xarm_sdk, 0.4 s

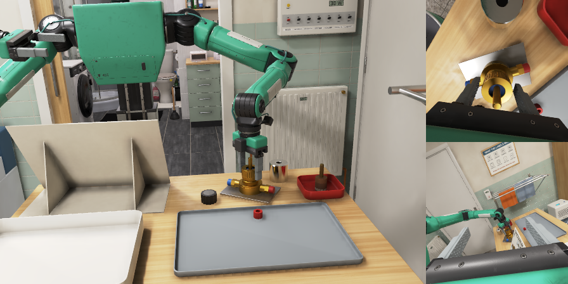R 559 -124 472, 13 99 -7, 96 -14 -23, 110. L 581 405 69, 1 0 -100, 87 49 1, 67. Base. Camera 1676 221 551, -94 6 -32, 8 100 -4
right.set_servo_cartesian([559.2, -124.0, 472.5, -107.5, -76.3, 9.6])
right.set_gripper_position(850)
left.set_servo_cartesian([581.2, 405.0, 69.3, 179.4, 0.0, 119.4])
left.set_gripper_position(518)
base.move(0.0, 0.0, 0.0)

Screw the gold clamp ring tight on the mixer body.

right.set_servo_cartesian([559.0, -123.8, 472.5, -107.4, -76.4, 9.6])
left.set_servo_cartesian([581.8, 404.5, 69.0, 179.5, 0.3, 134.0])
